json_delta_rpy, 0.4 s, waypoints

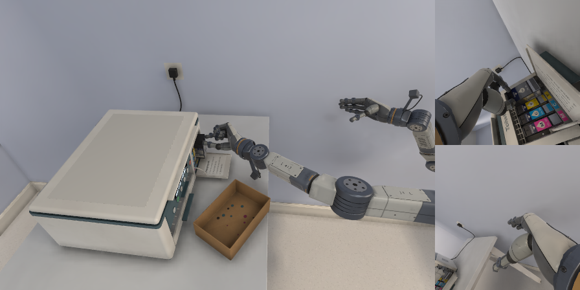R 506 -21 868, 62 77 -19, 78 -62 2, 96, tips 15 -12 123, 21 106 124, 4 106 125, -13 107 122, -28 104 102. L 715 485 867, 72 68 -11, -69 73 0, 9, tips 16 -30 124, 16 -64 125, 7 -44 64, -10 -41 58, -21 -40 52. Camera 102 838 1448, 64 -41 -65, -59 -81 -7

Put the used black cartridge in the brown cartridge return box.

{"right": {"position": {"x": -0.2, "y": 0.0, "z": 0.3}}, "left": {"position": {"x": -3.3, "y": -1.7, "z": 2.0}, "rotation": {"roll": 0.0, "pitch": -0.1, "yaw": 0.1}, "grip": 0.00, "thumb": {"thumb_x": 1.2, "thumb_y": -18.8, "thumb_z": -6.2}, "index": {"index_x": 3.2, "index_y": 20.1, "index_z": -8.1}, "middle": {"middle_x": 0.0, "middle_y": -0.7, "middle_z": -0.8}, "ring": {"ring_x": 0.0, "ring_y": -0.3, "ring_z": -1.1}, "little": {"little_x": 0.2, "little_y": -0.4, "little_z": -0.3}}}
